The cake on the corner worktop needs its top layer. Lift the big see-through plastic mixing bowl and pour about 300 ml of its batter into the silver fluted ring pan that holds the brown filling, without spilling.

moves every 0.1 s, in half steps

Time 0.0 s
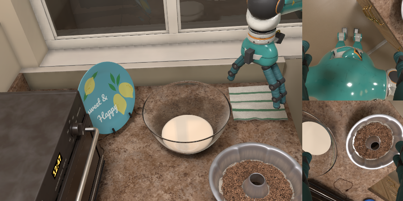C542 R550643413500600500564499423126t500425646i512574647m488574647e602611459 L627622335500600500435500576126t500575645i512426647m488426647e678596291

Rt500501500i500499500m500499500
R496502509498504500500t500509500i500491500m500491500
R491504525494512499500t500512500i500488500m500488500
R485508542489520498500t500511500i500489500m500489500
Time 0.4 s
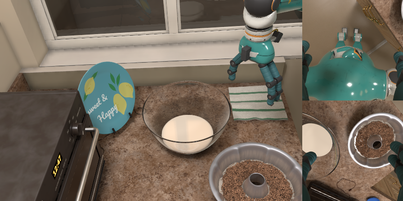C542 R548644417501600496559497419111t500435646i512564647m488564647e603612461 L627622335500600500435500576126t500575645i512426647m488426647e678596291

R480510556485528499500t500508499i500490499m500490499
R479512560485530499500t500507500i500489500m500489500
R479512562485532497500t500506500i500489500m500489500
R478512566485532497500t500506500i500488500m500488500
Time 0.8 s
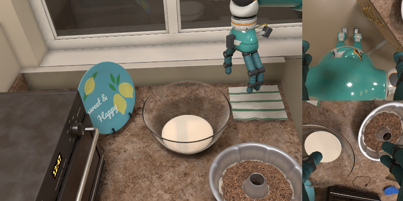C542 R544646430500599484539486409091t500443646i512551647m488551647e606617469 L627622335500600500435500576126t500575645i512426647m488426647e678596291

R478514566484530500500t500507500i500489500m500489500
R478514566485530499500t500508500i500489500m500489500
R477514569485532499500t500508500i500488500m500488500
R477516569485532499500t500509500i500488500m500488500
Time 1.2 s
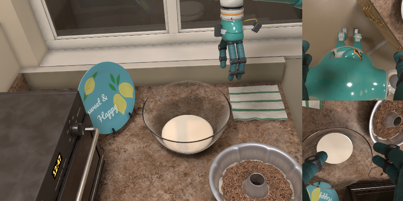C542 R539650445495596473516474405068t500452646i512538647m488538647e610619473 L627622335500600500435500576126t500575645i512426647m488426647e678596291

R479516568485532499500t500509500i500488500m500488500
R478516566485532497500t500509500i500495500m500495500
R478518566483532498500t500510500i500496500m500496500
R478524565484530500500t500512500
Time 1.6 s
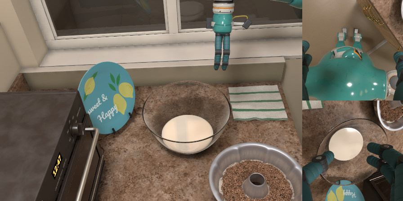C542 R534653459489592463493462408049t500463646i512530647m488530647e612621476 L627622335500600500435500576126t500575645i512426647m488426647e678596291

R480524564485530499500t500503499i500495499m500495499
R479528560485532499500t500510498i500490498m500490498
R478534558485532499500t500503499i500498499m500498499
R480540550485530497500t500510498i500496499m500496499
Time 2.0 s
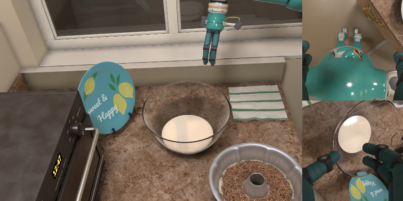C542 R529660472480587456472452417035t500472645i512524646m488524646e612625478 L627622335500600500435500576126t500575645i512426647m488426647e678596291

R481546541485530497500t500500501i500505501m500505501
R484550528487524499500
R490550510492516500500e511518514
R494534501496510501500
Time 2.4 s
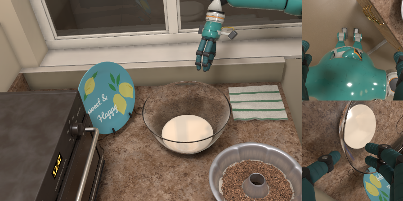C542 R526670477474584452459446427038t500472645i512527646m488527646e612629481 L627622335500600500435500576126t500575645i512426647m488426647e678596291

R498514500t500499500
hold
hold
R500502498t500501500i500499500m500499500
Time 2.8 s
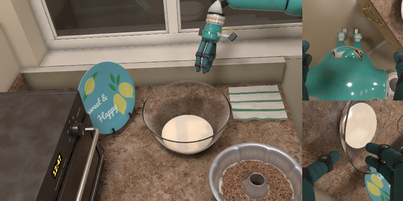C542 R526672477473584453458445428039t500471645i512528647m488528647e613630482 L627622335500600500435500576126t500575645i512426647m488426647e678596291

R497522495t500505500i500495500m500495500
R494548491
R493564485t500505500i500495500m500495500
R492574483t500505500i500495500m500495500
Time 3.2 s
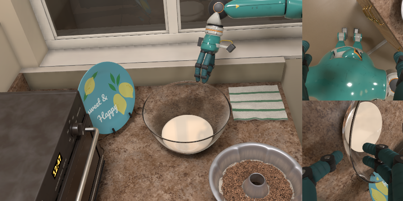C542 R525681475473584453458445427030t500476645i512523647m488523647e613631482 L627622335500600500435500576126t500575645i512426647m488426647e678596291

R491574486t500505500i500495500m500495500
R490570484t500505500i500495500m500495500e491518506
R490562484t500505500i500495500m500495500e491518504
R490552484t500505500i500495500m500495500e488512501
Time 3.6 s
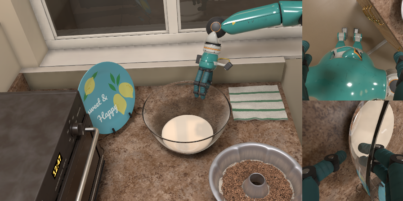C542 R523698471473584453458445427017t500483645i512517647m488517647e611634483 L627622335500600500435500576126t500575645i512426647m488426647e678596291

R493540487t500505500i500495500m500495500e490508500
R495530489t500505500i500495500m500495500e492506500
R496520493t500505500i500495500m500495500e494504499
R497512497t500505500i500499500m500498500
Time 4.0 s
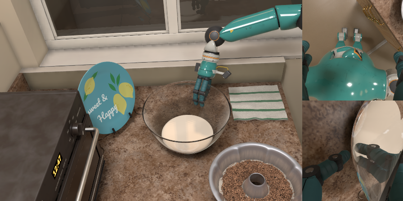C542 R522703469473584453458445427006t500489645i512512647m488512647e609636483 L627622335500600500435500576126t500575645i512426647m488426647e678596291

Rt500505500i500501500m500501500
R500506500t500505500
Rt500501499i500498499m500498499
Rt500508496i500491497m500491497
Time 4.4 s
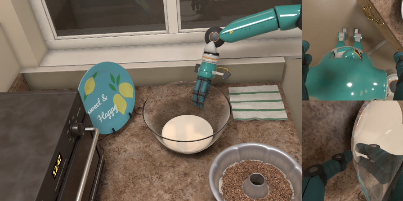C542 R521704469473584453458446427002t500493645i512512646m488512646e609636483 L627622335500600500435500576126t500575645i512426647m488426647e678596291

Rt500516491i500484494m500484494
Rt500521487i500481492m500481492
R500500502m500483492
R502492502498500500500t500520488m500483492
R502480502497500503500i500483492
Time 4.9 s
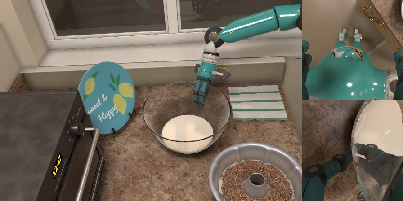C542 R522703469473584453458446427000t500494644i512509646m488508646e609636483 L627622335500600500435500576126t500575645i512426647m488426647e678596291

R502464502495498503500
R502448500495494503500i500485493m500485493
R502434498500490500500
R500418500509486496500
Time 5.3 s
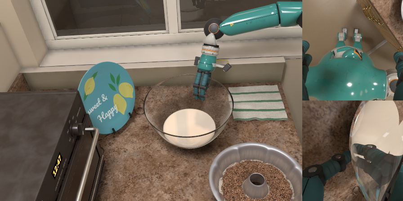C542 R522694469475584453461446425000t500493644i512507645m488507645e609634482 L627622335500600500435500576126t500575645i512426647m488426647e678596292

R498412498517482492500e476488483
R497414495519478492500
R496422491521476493500
R495428489521476495500
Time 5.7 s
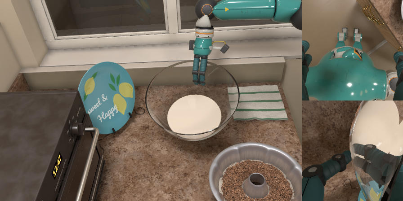C542 R521677469489593465471464412000t500493644i512507646m488507646e602631477 L627622335500600500435500576126t500575645i512426647m488426647e678596292

R495434487520476496500
R494438483520474496500
R493444479520474498500
R493450479520476499500
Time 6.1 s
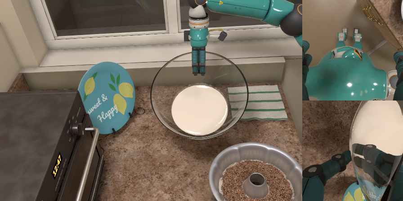C542 R520664466498598482487482402000t500493644i512507646m488507646e592631471 L627622335500600500435500576126t500575645i512426647m488426647e678596292

R496458480515480501500
R498468484510484500500t500523487
R498472484508484500500e487496478
R498474482509484502500e495480477
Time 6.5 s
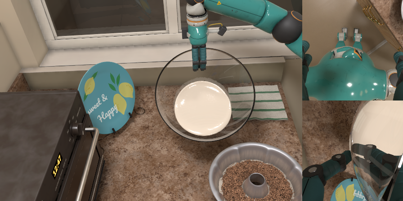C542 R519658463500600495500495400000t500493644i512508646m488507646e586632466 L627622335500600500435500576126t500575645i512426647m488426647e678596291

R498468474513480503500e498472474
R499466467515476503500e504464470
R500466463517476502500e509458467
R502470463517476502500e515458468
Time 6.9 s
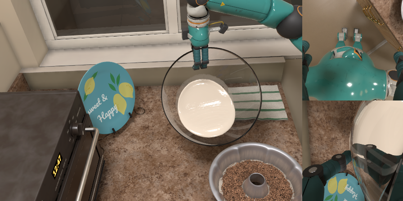C542 R519652457499599510517510402000t500493644i512508646m488507646e587625460 L627622335500600500435500576126t500575645i512426647m488426647e678596292

R502474465515476505500e517462478
R504476470512480506500e517472486
R505482476509484504500e512482491
R506486482507488503500e509490496
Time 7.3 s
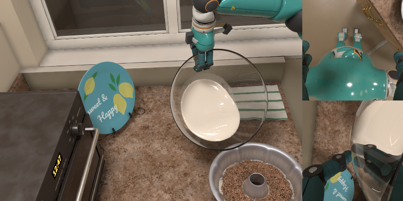C542 R519648451493597522531524408000t500493644i512508646m488507646e590618456 L627622335500600500435500576126t500575645i512426647m488426647e678596291

R504490489500492500500e505494497
R503494495494498499500
R502496500
hold
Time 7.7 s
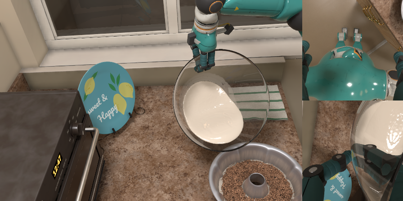C542 R519647449491597523534525409000t500494644i512508646m488507646e591617456 L627622335500600500435500576126t500575645i512426647m488426647e678596291

R502496500495500497500
hold
hold
hold
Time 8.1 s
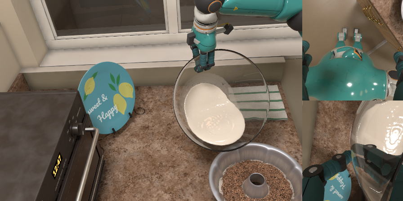C542 R519647449492597523534524409000t500493644i512508646m488507646e591617455 L627622335500600500435500576126t500575645i512426647m488426647e678596291

hold
hold
hold
hold
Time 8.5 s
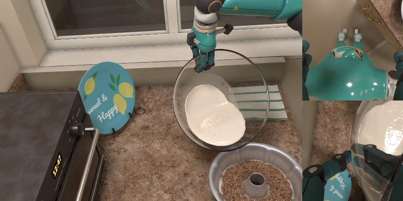C542 R519647449491597523534524409000t500493644i512508646m488507646e591617455 L627622335500600500435500576126t500575645i512426647m488426647e678596291

hold
hold
hold
hold
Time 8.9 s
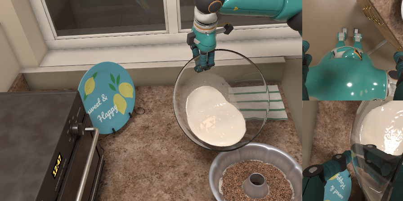C542 R519647449491597523534524409000t500493644i512508646m488507646e591617455 L627622335500600500435500576126t500575645i512426647m488426647e678596291

hold
hold
hold
hold
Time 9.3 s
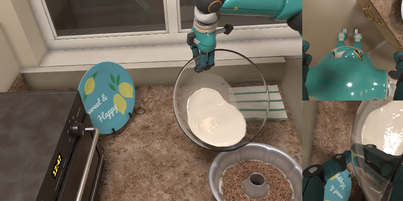C542 R519647449491597523534524409000t500493644i512508646m488507646e591617455 L627622335500600500435500576126t500575645i512426647m488426647e678596291

hold
hold
hold
hold
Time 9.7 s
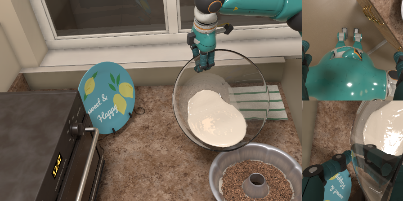C542 R519647449491597523534524409000t500493644i512508646m488507646e591617455 L627622335500600500435500576126t500575645i512426647m488426647e678596291

hold
hold
hold
hold
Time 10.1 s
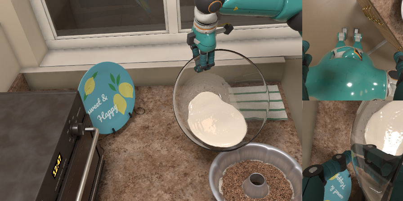C542 R519647449491597523534524409000t500493644i512508646m488507646e591617455 L627622335500600500435500576126t500575645i512426647m488426647e678596291

hold
hold
hold
Rt500522487m500484491
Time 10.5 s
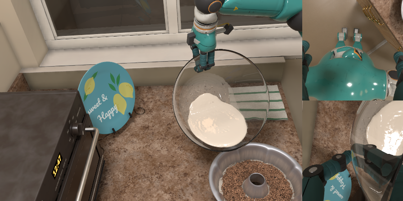C542 R519647449491597523534524409000t500493644i512508646m488507646e591617455 L627622335500600500435500576126t500575645i512426647m488426647e678596291

hold
hold
hold
hold
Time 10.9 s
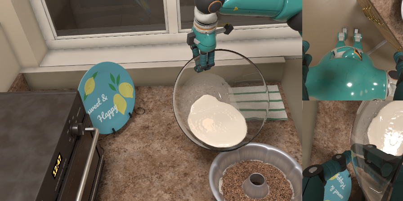C542 R519647449491597523534524409000t500493644i512508646m488507646e591617455 L627622335500600500435500576126t500575645i512426647m488426647e678596291

hold
hold
hold
hold
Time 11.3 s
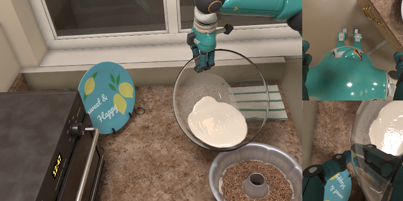C542 R519647449491597523534524409000t500493644i512508646m488507646e591617455 L627622335500600500435500576126t500575645i512426647m488426647e678596291

hold
hold
hold
hold
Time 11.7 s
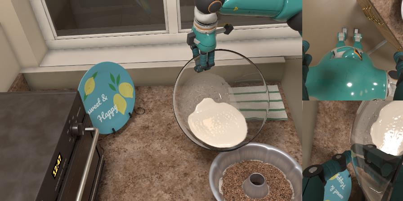C542 R519647449491597523534524409000t500493644i512508646m488507646e591617455 L627622335500600500435500576126t500575645i512426647m488426647e678596291

hold
hold
hold
hold
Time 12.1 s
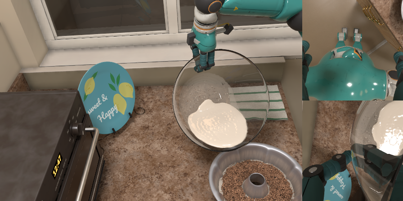C542 R519647449491597523534525409000t500493644i512508646m488507646e591617455 L627622335500600500435500576126t500575645i512426647m488426647e678596291

hold
hold
hold
hold
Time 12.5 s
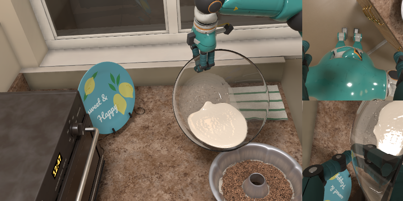C542 R519647449491597523534525409000t500493644i512508646m488507646e591617455 L627622335500600500435500576126t500575645i512426647m488426647e678596291

hold
hold
hold
hold
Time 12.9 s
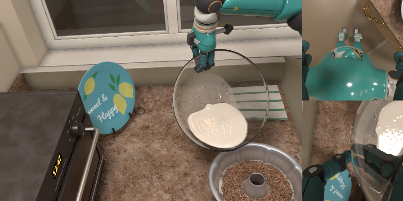C542 R519647449491597523534525409000t500493644i512508646m488507646e591617455 L627622335500600500435500576126t500575645i512426647m488426647e678596291

hold
hold
hold
hold
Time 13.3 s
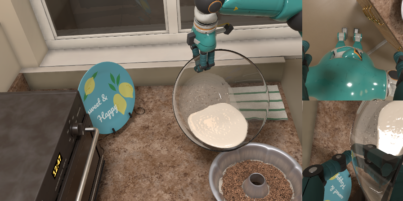C542 R519647449491597523534525409000t500493644i512508646m488507646e591617455 L627622335500600500435500576126t500575645i512426647m488426647e678596291

hold
hold
hold
R501490487502496502500
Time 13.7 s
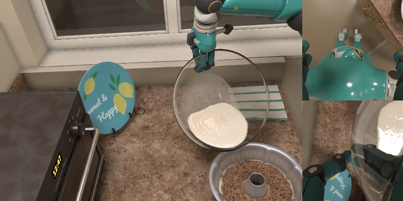C542 R519647449491597523534525409000t500493644i512508646m488507646e591617455 L627622335500600500435500576126t500575645i512426647m488426647e678596291

R502484473511492504500
R503476458518490508500
R505474448523488511500
R508472443523486513500
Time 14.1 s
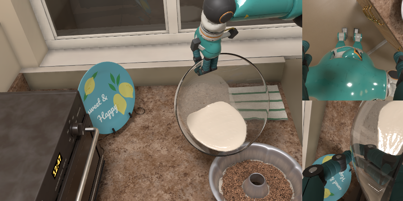C542 R518643442483591537538541417000t500493644i512508646m488507646e593612450 L627622335500600500435500576126t500575645i512426647m488426647e678596292

R511474440523486513500
R515474437523486513500e510480471
R516472435524486515500e501490479
R520470436522486516500e503490479
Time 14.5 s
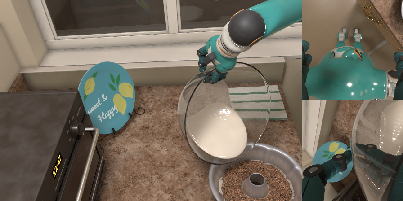C542 R520637428468579552541561432000t500494644i512508646m488508646e596607444 L627622335500600500435500576126t500575645i512426647m488426647e678596292

R525468437522486516500e518476469
R528470442522486514500e518478471
R526474453517488513500t500520488i500483491e506490482
R521484465512492509500e498500490
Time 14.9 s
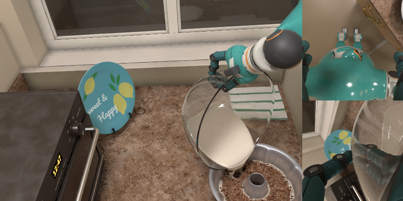C542 R524632417455566560539575447000t500495644i512509646m488508646e598603438 L627622335500600500435500576126t500575645i512426647m488426647e678596291

R515488476508494508500e496500493
R509492486e499500496
R505496495500498500500e500500498
R502498500502500500500e500500498
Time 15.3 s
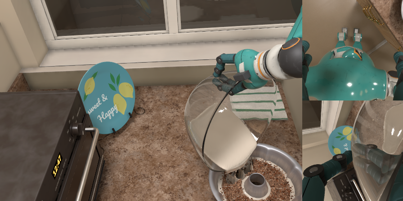C542 R527630412450560562537580453000t500495644i512509646m488508646e598603437 L627622335500600500435500576126t500575645i512426647m488426647e678596291

Re498500498
R502498500
hold
R502498498
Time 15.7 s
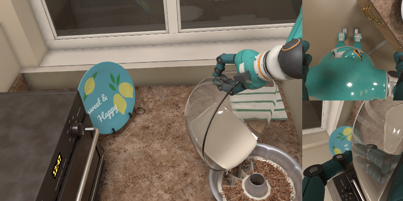C542 R527630413450560563537580453000t500495644i512509646m488508646e598603437 L627622335500600500435500576126t500575645i512426647m488426647e678596291

hold
R502496498500498500500
hold
R504498499500500500500
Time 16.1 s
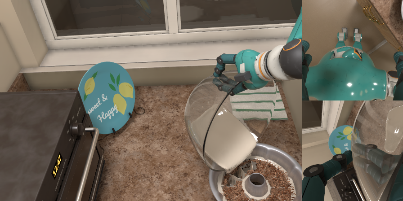C542 R527629412449559563537581454000t500495644i512509646m488508646e598603437 L627622335500600500435500576126t500575645i512426647m488426647e678596291

hold
R502498498
R502496498500500502500
hold
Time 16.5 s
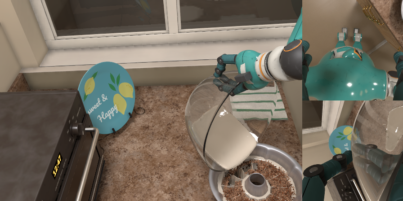C542 R527630412449559563537581454000t500495644i512509646m488508646e598603437 L627622335500600500435500576126t500575645i512426647m488426647e678596291

hold
hold
R502498498
hold
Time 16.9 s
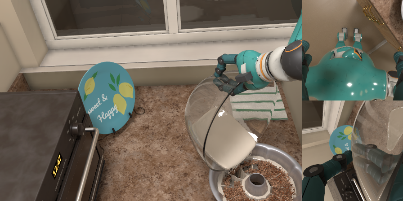C542 R527629412449559563536581454000t500495644i512509646m488508646e598603437 L627622335500600500435500576126t500575645i512426647m488426647e678596291

hold
R502498500
R502498500502500500500
hold
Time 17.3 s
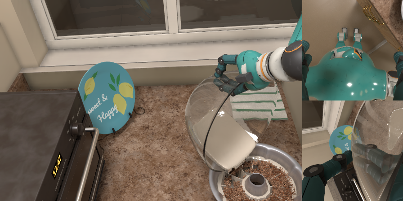C542 R527629412449558563536581455000t500495644i512509646m488508646e598603437 L627622335500600500435500576126t500575645i512426647m488426647e678596291

R502498498
hold
Re495504503
R502496500
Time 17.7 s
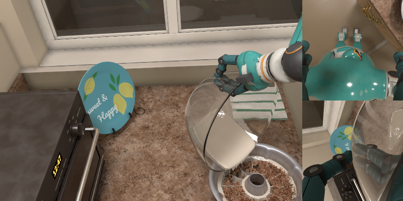C542 R527629411449558564537582455000t500495644i512509646m488508646e598603437 L627622335500600500435500576126t500575645i512426647m488426647e678596291

R500498502
R493504516493504495500
R481510533485508489500
R473518551478510484500
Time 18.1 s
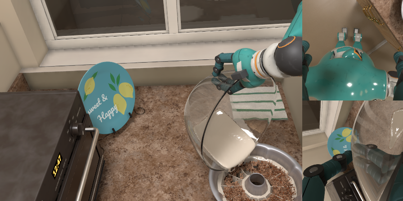C542 R526631415453563562538577450000t500495644i512509646m488508646e596605439 L627622335500600500435500576126t500575645i512426647m488426647e678596291

R469524564475514481500
R473528570473516479500
R477528571471516482500
R483526569469516482500
